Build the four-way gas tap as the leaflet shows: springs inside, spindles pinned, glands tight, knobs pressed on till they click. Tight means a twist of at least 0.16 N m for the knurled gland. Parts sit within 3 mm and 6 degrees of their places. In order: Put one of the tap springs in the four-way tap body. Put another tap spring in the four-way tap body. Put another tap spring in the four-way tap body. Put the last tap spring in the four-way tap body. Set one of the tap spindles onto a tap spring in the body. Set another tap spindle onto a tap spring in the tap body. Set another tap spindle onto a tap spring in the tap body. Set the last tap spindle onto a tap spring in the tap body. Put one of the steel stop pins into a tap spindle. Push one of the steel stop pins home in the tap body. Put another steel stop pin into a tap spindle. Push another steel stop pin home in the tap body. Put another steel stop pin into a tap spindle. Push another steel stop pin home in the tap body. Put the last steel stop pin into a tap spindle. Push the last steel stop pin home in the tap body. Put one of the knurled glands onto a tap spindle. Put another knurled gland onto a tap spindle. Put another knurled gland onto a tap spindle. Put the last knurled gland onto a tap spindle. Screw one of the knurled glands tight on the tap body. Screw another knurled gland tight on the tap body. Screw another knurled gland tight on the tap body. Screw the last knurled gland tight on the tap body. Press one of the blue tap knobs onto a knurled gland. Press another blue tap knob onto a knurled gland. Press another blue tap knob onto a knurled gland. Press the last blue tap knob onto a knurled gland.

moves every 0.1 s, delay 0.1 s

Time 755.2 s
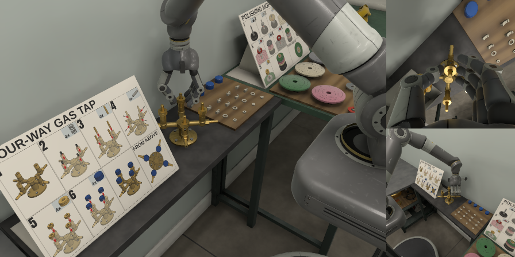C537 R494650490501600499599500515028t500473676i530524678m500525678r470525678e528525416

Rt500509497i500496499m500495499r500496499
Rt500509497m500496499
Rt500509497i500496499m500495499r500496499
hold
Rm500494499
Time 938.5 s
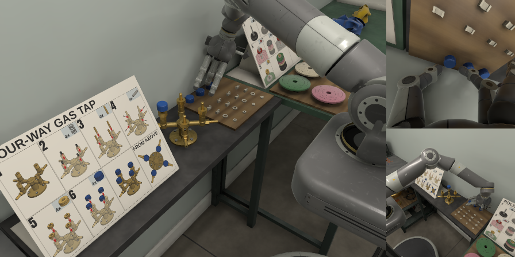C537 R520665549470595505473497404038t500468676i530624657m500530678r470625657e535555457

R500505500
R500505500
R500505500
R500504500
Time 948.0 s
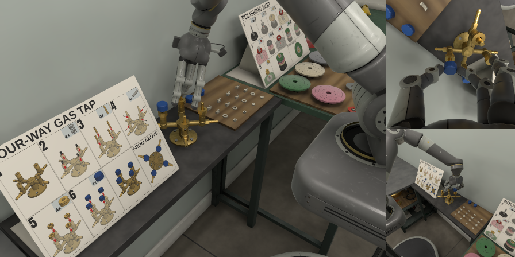C537 R494639489470595492514496401029t500472676i530595676m500524678r470595676e530521412

R500502500
R500502500
hold
R499501500
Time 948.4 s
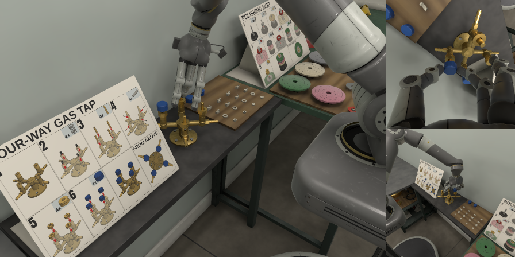C537 R494640489470595492514496401029t500472676i530595676m500524678r470595676e530521412

R499502500
hold
R500501500
R500501500
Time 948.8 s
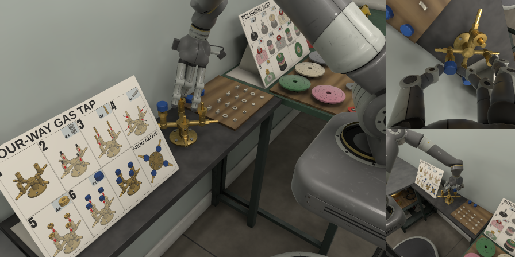C537 R494641489470595492514496401029t500472676i530595676m500524678r470595676e530522413

R500502500
hold
R500501500
R500501500
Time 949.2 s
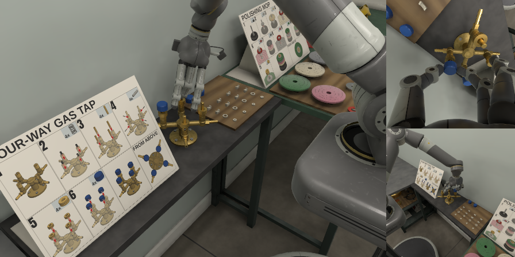C537 R494642489470595492514496401029t500472676i530595676m500524678r470595676e529522413

R500502500
hold
R500501500
R500501500
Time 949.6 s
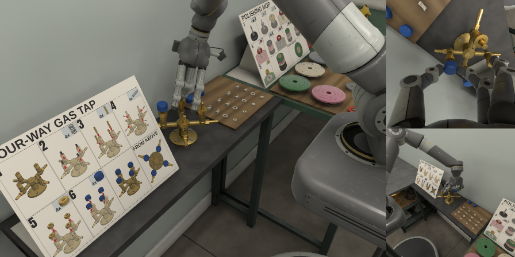C537 R494642489470595492514496401029t500472676i530595676m500524678r470595676e529522413

R500502500
hold
R500500500t500509497i500499501m500487496
Rt500510497m500486496
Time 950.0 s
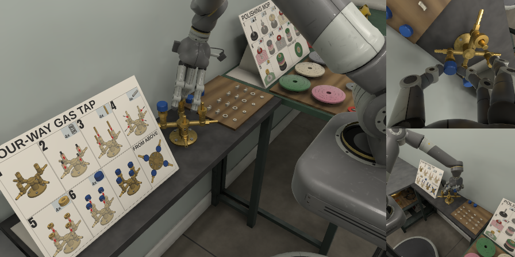C537 R494642489470595492514497401029t500472676i530595676m500524678r470595676e529522413

hold
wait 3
R500500499t500508498m500488497r500499500
hold
hold
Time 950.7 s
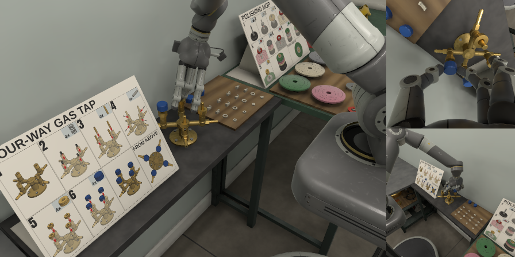C537 R494642489470595492514497401029t500472676i530595676m500524678r470594676e529522413

Rm500488496
hold
Rt500510497i500501500m500487495r500501500
Rt500513495m500481493
hold
Rt500514495i500499500
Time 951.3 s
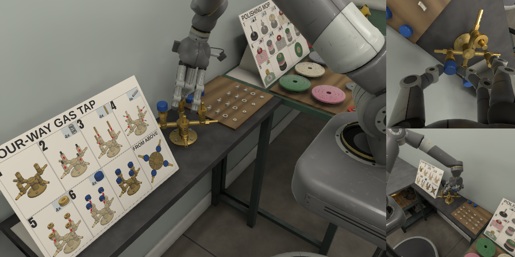C537 R494642489470595492514496401028t500473675i530596676m500524678r470595676e529522413

Rt500513496m500481493
hold
R500501500
R500502500
R500502500t500514495m500478492
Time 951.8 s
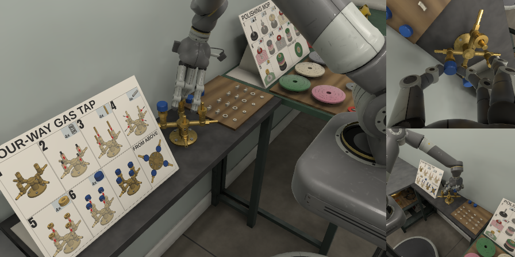C537 R494643489470595492514496401028t500473675i530594676m500524678r470595676e529522413

R500503500t500517494m500474490
Rt500520493m500470488
R499503499t500523491m500467485
R499504499t500525490m500463482
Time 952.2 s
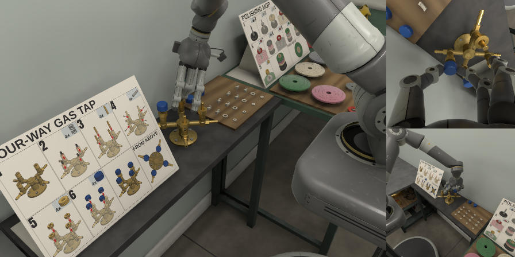C537 R494643490470595492514497401027t500473675i530594676m500523677r470595676e529522413

Rt500528488m500460479
Rm500460480
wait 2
R499502499t500526490m500462482r500499500
R499500499t500524491m500465484
R499499499t500523491m500467485
R499498499t500522492m500468486
R499497499t500521492m500470487
Rt500520493
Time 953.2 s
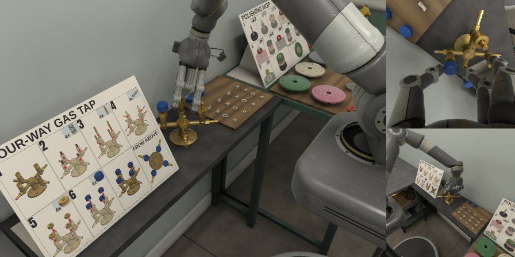C537 R494643489470595492514496401027t500473675i530594676m500523677r470594676e529522413

R499496499m500471488
Rm500472488
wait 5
R499498499t500528489i500501500m500462481r500501500
R499500499t500522492m500469486
Rt500508498i500499500m500489497
Rt500499500i500499500m500501500r500499500
Rt500497500m500502500
Rt500497500m500503500
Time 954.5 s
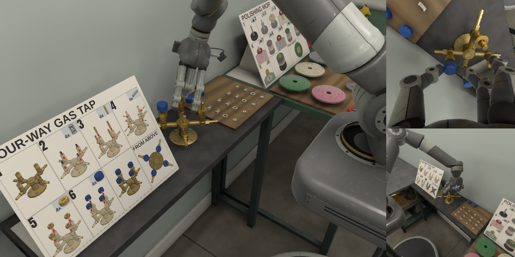C537 R494643489470595492514496401030t500471676i530594676m500524678r470594676e529522413

Rt500497500m500503500
hold
hold
Ri500506497m500502500r500506498
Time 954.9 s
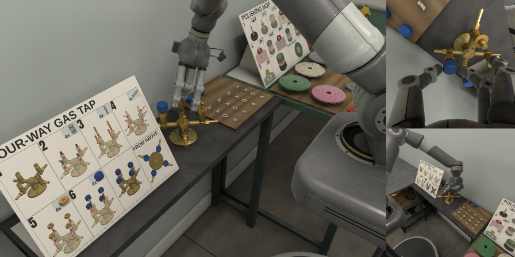C537 R494643489470595492514496401036t500468676i530594676m500528678r470594676e529522413

Ri500518490r500515492
Ri500520489m500502500r500517491
Ri500519488r500519488
Ri500514490r500515490
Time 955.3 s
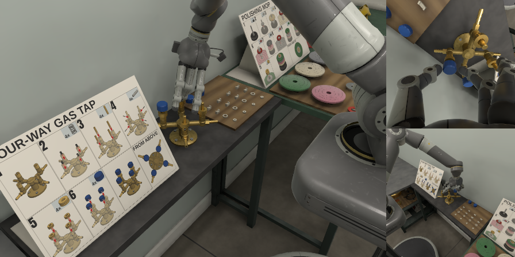C537 R494643489470595492514496401039t500468676i530614666m500529678r470611667e529522413

R500499501i500510492r500513490
R500492500
R500483500i500504497
R501475502501501500500r500502498
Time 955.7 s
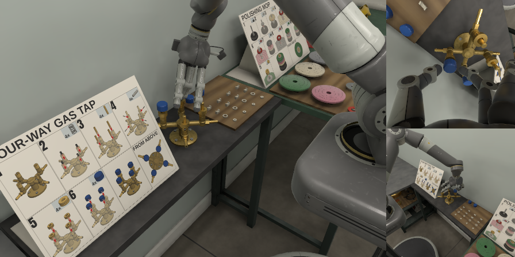C537 R494639489470595492514497401039t500467676i530624658m500530678r470623658e530520412

R502474506500502500500
R505483517500505500500r500501499
R509495528500507500500t500501500
R510502534500509500500i500502498
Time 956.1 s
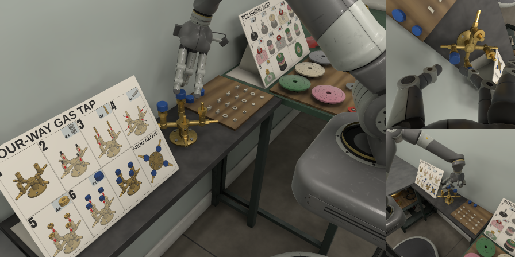C537 R496631497469595495507497400039t500468676i530623658m500530678r470624657e533519414

R511504535500510500500
R511504535500510500500
R511506536500509500500
R511509534501509500500
